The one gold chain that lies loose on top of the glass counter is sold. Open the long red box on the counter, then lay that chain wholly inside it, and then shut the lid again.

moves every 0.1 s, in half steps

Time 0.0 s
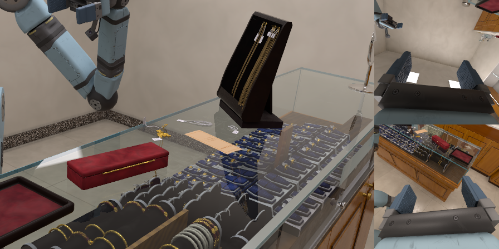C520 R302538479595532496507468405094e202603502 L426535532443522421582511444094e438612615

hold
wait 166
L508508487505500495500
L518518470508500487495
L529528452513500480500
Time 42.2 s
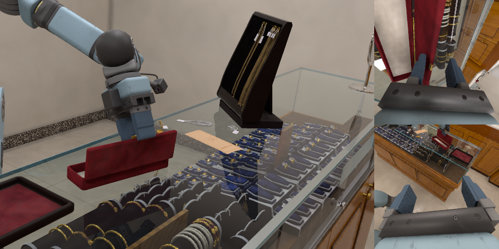C520 R302538479595532496507468405094e202603502 L485582451535586462557448437042e460570564

hold
hold
hold
hold
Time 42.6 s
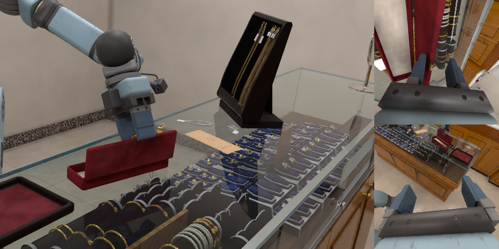C520 R302538479595532496507468405094e202603502 L485582451535586462557448437042e460570564

hold
hold
hold
hold
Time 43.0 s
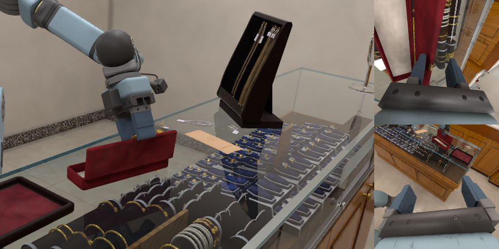C520 R302538479595532496507468405094e202603502 L485582451535586462557448437042e460570564

hold
hold
hold
hold
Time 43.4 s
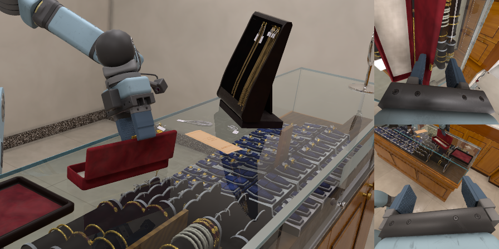C520 R302538479595532496507468405094e202603502 L485582451535586462557448437042e460570564

hold
hold
hold
hold
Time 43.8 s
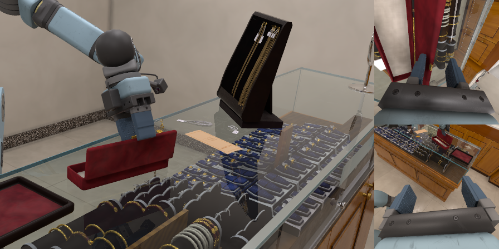C520 R302538479595532496507468405094e202603502 L485582451535586462557448437042e460570564

hold
hold
hold
hold
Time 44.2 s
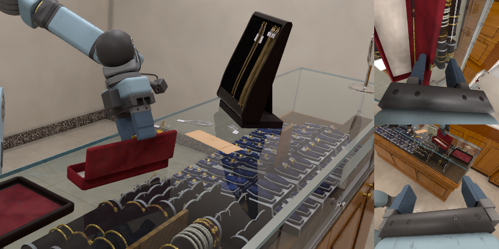C520 R302538479595532496507468405094e202603502 L485582451535586462557448437042e460570564

hold
hold
hold
hold
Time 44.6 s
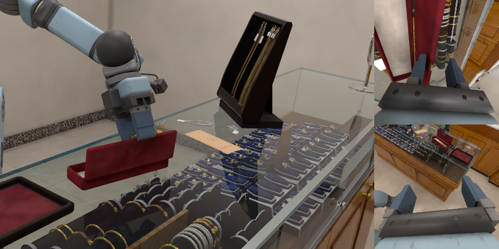C520 R302538479595532496507468405094e202603502 L485582451535586462557448437042e460570564

hold
hold
hold
hold
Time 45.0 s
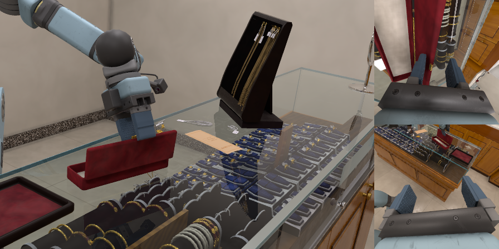C520 R302538479595532496507468405094e202603502 L485582451535586462557448437042e460570564

hold
hold
hold
hold
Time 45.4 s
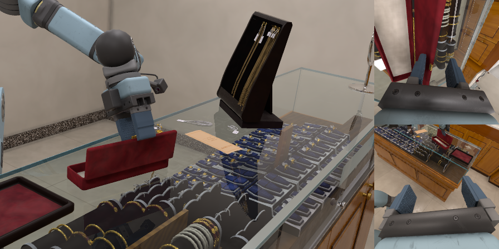C520 R302538479595532496507468405094e202603502 L485582451535586462557448437042e460570564

hold
hold
hold
hold
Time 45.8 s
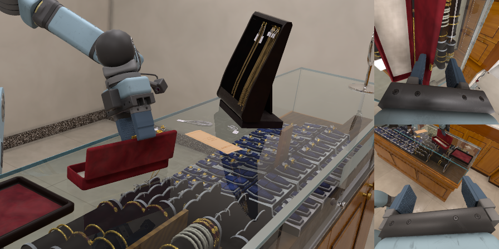C520 R302538479595532496507468405094e202603502 L485582451535586462557448437042e460570564

hold
hold
hold
hold
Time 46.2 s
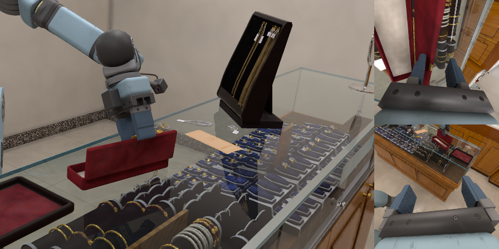C520 R302538479595532496507468405094e202603502 L485582451535586462557448437042e460570564

hold
hold
hold
hold
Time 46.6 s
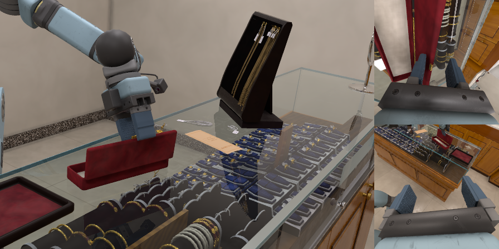C520 R302538479595532496507468405094e202603502 L485582451535586462557448437042e460570564

hold
hold
hold
hold
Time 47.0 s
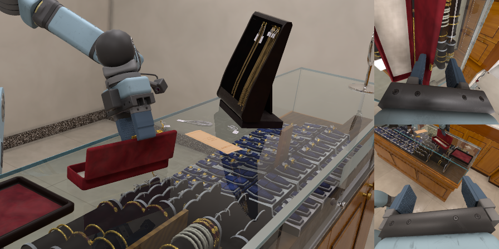C520 R302538479595532496507468405094e202603502 L485582451535586462557448437042e460570564

hold
hold
hold
hold
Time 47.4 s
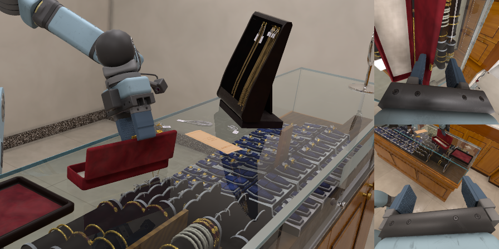C520 R302538479595532496507468405094e202603502 L485582451535586462557448437042e460570564

L492488511
L484476526502504500500
L490478545506514501500
L502488559512524502503
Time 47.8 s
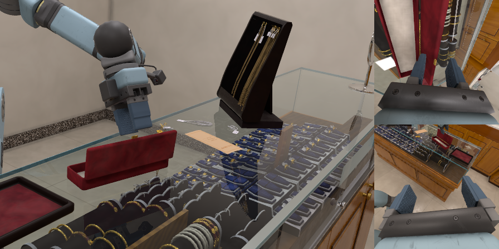C520 R302538479595532496507468405094e202603502 L482578456533586462554450433042e463568570

L512498560514530502500e521490553
L516504557514532502500e519488551
L518508557516532502500
L518506557516532502500
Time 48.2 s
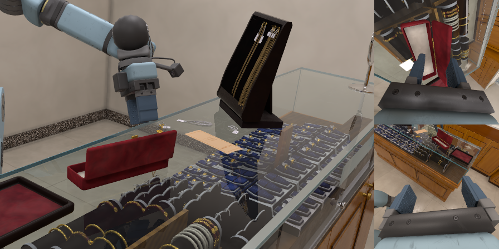C520 R302538479595532496507468405094e202603502 L485579468525590464539457419045e468565582

L518506555514530502500
L518508555514530502503
L518508557516532502500
L518506557516532502500
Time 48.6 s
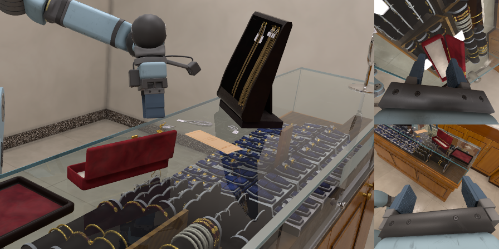C520 R302538479595532496507468405094e202603502 L489580482514595471515469406048e471559592

L518506557514530502500
L518506557514530502500
L520506557514532500500
L518508555514532500500
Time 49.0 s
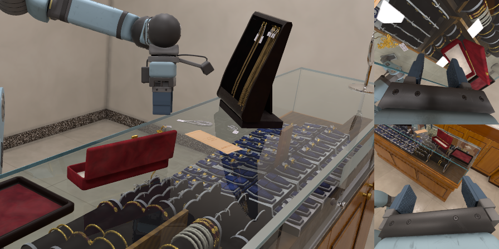C520 R302538479595532496507468405094e202603502 L494582495507597479492479403048e473553602

L517512553516530502503
L519514553516530502500
L517520551514532502500
L515524549514532500500
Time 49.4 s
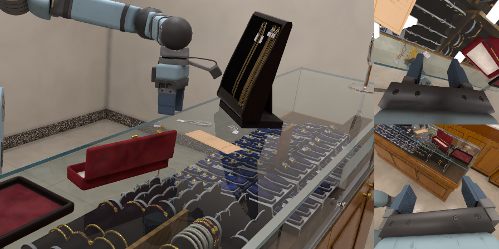C520 R302538479595532496507468405094e202603502 L497585507502599488468490406051e474547610

L514532544514530500500
L513540536514528502500
L510536526512522502500
L506526517508516501500
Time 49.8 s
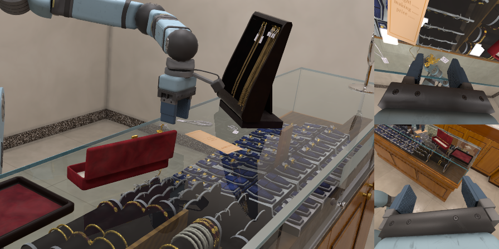C520 R302538479595532496507468405094e202603502 L500593515500600498449498414051e474544612

L503512508
hold
L500500500
hold
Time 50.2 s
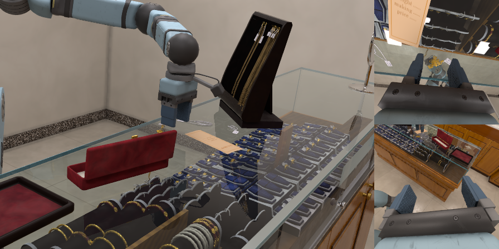C520 R302538479595532496507468405094e202603502 L501594516500600500446500416051e474544613

hold
hold
hold
hold
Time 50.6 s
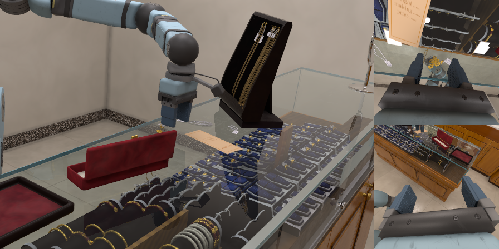C520 R302538479595532496507468405094e202603502 L501594516500600500446500416051e474544613

hold
hold
hold
hold
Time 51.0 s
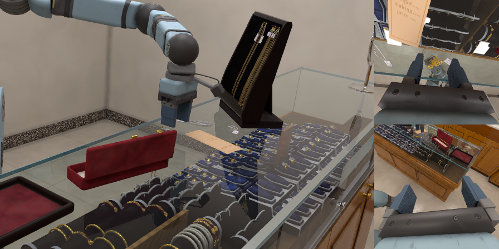C520 R302538479595532496507468405094e202603502 L501594516500600500446499416051e474544613

hold
hold
hold
hold
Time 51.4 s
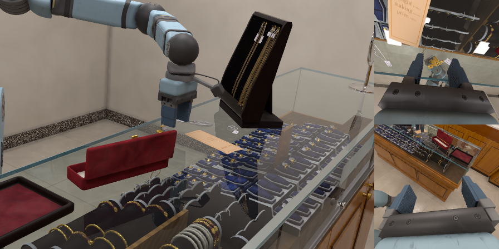C520 R302538479595532496507468405094e202603502 L501594516500600500446499416051e474544613

hold
hold
hold
hold
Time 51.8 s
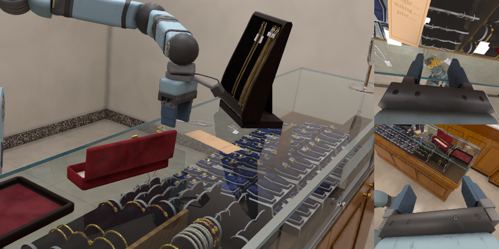C520 R302538479595532496507468405094e202603502 L501594516500600500446499416051e474544613

hold
hold
hold
hold
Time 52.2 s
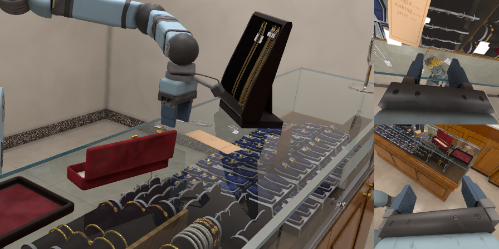C520 R302538479595532496507468405094e202603502 L501594516500600500446499416051e474544613

hold
hold
hold
hold
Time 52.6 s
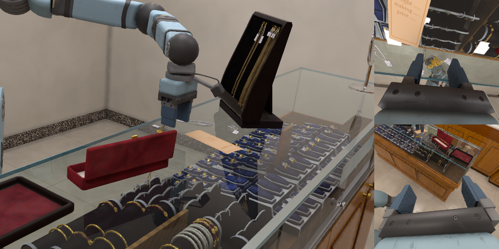C520 R302538479595532496507468405094e202603502 L501594516500600500446499416051e474544613

hold
hold
hold
hold
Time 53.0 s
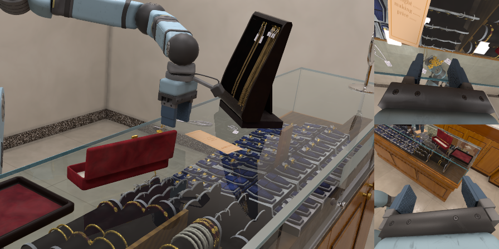C520 R302538479595532496507468405094e202603502 L501594516500600500446499416051e474544613

hold
hold
hold
hold
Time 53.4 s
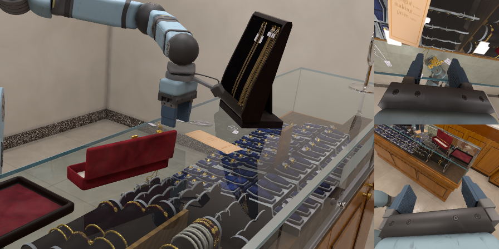C520 R302538479595532496507468405094e202603502 L501594516500600500446499416051e474544613

hold
hold
hold
hold
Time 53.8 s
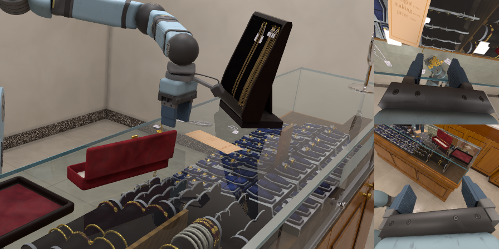C520 R302538479595532496507468405094e202603502 L501594516500600500446499416051e474544613

hold
hold
hold
hold
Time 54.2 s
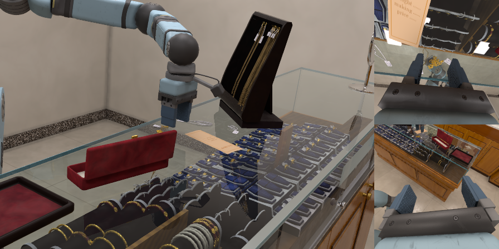C520 R302538479595532496507468405094e202603502 L501594516500600500446499416051e474544613

hold
hold
hold
hold
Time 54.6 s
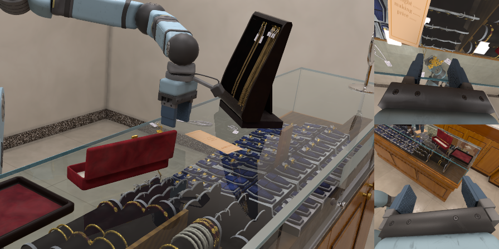C520 R302538479595532496507468405094e202603502 L501594516500600500446499416051e474544613

hold
hold
hold
hold
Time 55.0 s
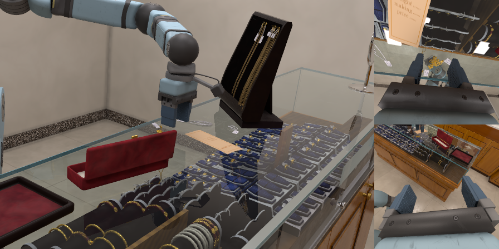C520 R302538479595532496507468405094e202603502 L501594516500600500446499416051e474544613

hold
hold
hold
hold
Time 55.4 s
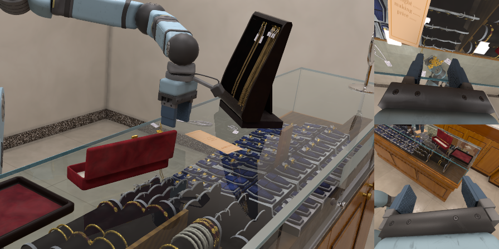C520 R302538479595532496507468405094e202603502 L501594516500600500446499416051e474544613

hold
hold
hold
hold
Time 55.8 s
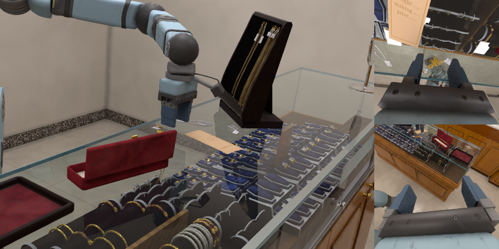C520 R302538479595532496507468405094e202603502 L501594516500600500446499416051e474544613

hold
hold
hold
hold
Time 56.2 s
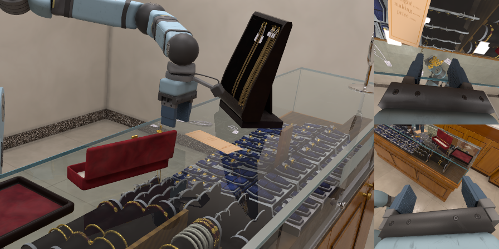C520 R302538479595532496507468405094e202603502 L501594516500600500446499416051e474544613

L500514500500498500472
L498528500500496500500
L498534500500494500500
L500534500500494500500
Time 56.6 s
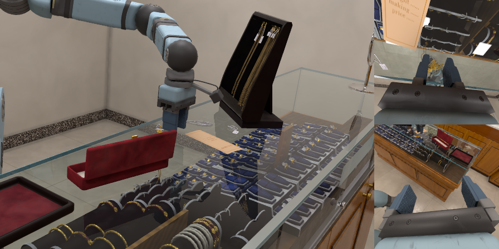C520 R302538479595532496507468405094e202603502 L500599516500600500449499414023e474545613

L500526500
L500520500
L500516502
L500516502
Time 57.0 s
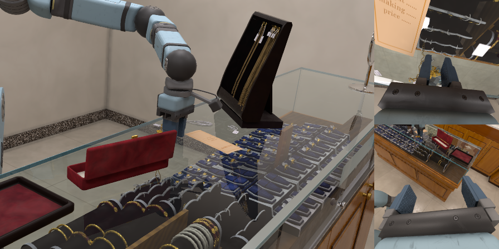C520 R302538479595532496507468405094e202603502 L500604516500600500450499414023e474547612

hold
hold
hold
L500506500500498500477
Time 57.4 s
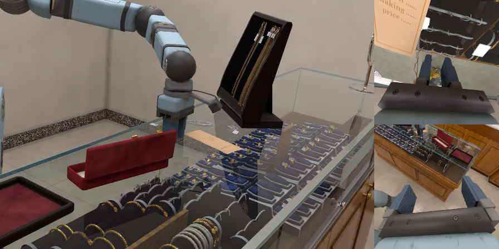C520 R302538479595532496507468405094e202603502 L500605516500600500450500414023e474547612

hold
L500506498500500500500
hold
hold
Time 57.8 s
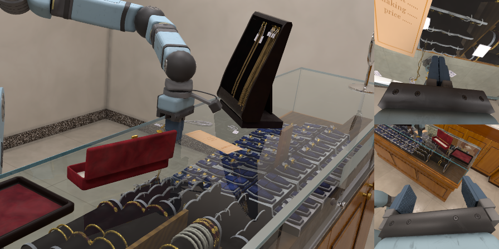C520 R301538479595532496507468405094e202603502 L500605517500600500450500413000e474547612

hold
hold
hold
L500490498498498500500
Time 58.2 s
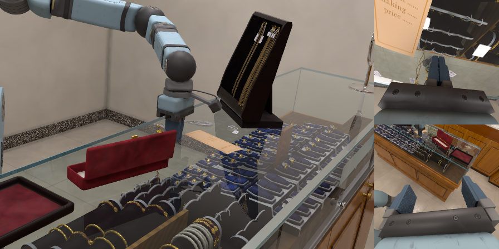C520 R302538479595532496507468405094e202603502 L500605517500600500450500413000e474547612

L499470496498492502500
L499442494496484501500
L495422489494478501500
L493418481492470501500
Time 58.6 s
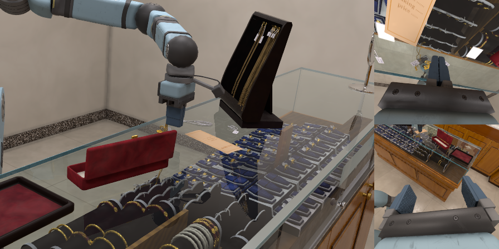C520 R302538479595532496507468405094e202603502 L500593515499600497460497408000e474544613

L490426472490466503500
L490430470490466503500
L490430470490466503500
L488430470490466503500
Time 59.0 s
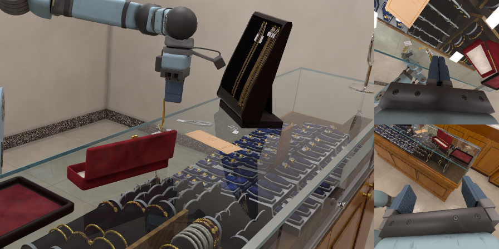C520 R302538479595532496507468405094e202603502 L498577509500599489486489402000e474545610

L488432470490466503500
L488434468490466503500
L489436466490466503500
L488444460492466503500
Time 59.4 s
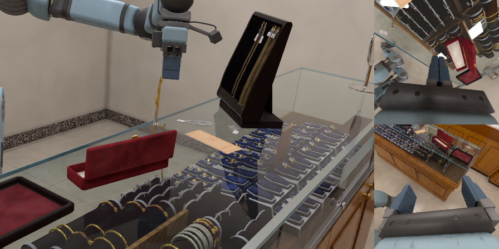C520 R302538479595532496507468405094e202603502 L495562502502598481513481403000e474547603

L484452453490464503500
L480464445490464503500
L476474438490466503500
L474484430490466503500
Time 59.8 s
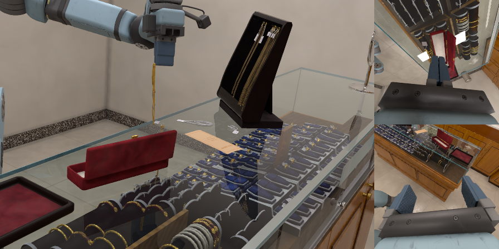C520 R302538479595532496507468405094e202603502 L491553490506597474539474412000e472552590

L473490423490466501500
L473494423492468501500
L473496432492472503500
L481498451492478501500
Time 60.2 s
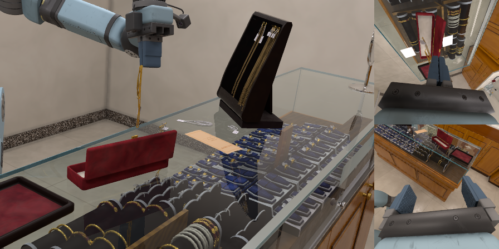C520 R302538479595532496507468405094e202603502 L485551475510595471558470424000e468555574

L488498468494486499500
L496500485
L499500496500498500500
L500500500
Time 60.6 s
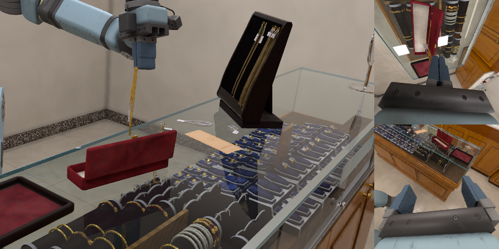C520 R302538479595532496507468405094e202603502 L483551469513594469565468431000e467556570

hold
hold
hold
hold
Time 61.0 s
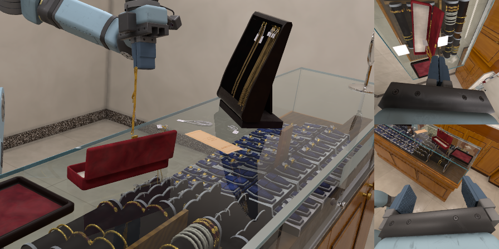C520 R302538479595532496507468405094e202603502 L483551469513594469565468431000e467556570

hold
L502500502
hold
hold
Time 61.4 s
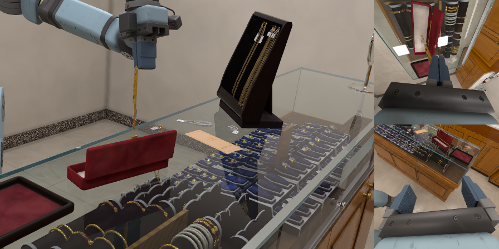C520 R302538479595532496507468405094e202603502 L483551469513594469565468431000e467556570

hold
hold
hold
hold
